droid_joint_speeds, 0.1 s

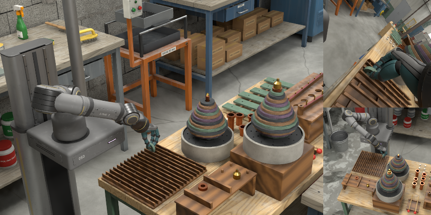R joints 57 62 80 137 -56 28 -30, 309 196 51, 0 2 -100, 0 100 2, 6, tips 13 30 104, 17 49 105, 3 49 105. Torso joints 579. Base. Camera 1501 -949 1089, -62 63 -47, 73 68 -4

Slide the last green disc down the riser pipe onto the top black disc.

[0.18, 0.08, 0.35, 0.02, 0.06, 0.28, 0.07, 1.00, 0.000, 0.000, 0.000, 0.000, 0.000, 0.000, 0.000, 0.000, 0.000, 0.004, 0.000, 0.000, 0.00]
